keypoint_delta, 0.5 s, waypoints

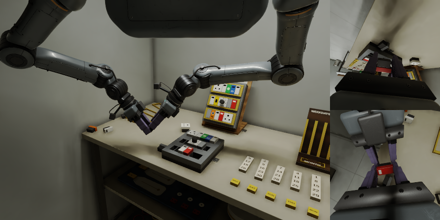R -49 373 836, -62 78 6, 9 0 100, 44. L -73 399 838, 58 81 -5, 10 0 100, 40. Base. Camera 500, 0 35 94, 100 1 0

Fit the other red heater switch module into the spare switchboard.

R500499500502501509500501490 L494492500500500512498500489 B500500500
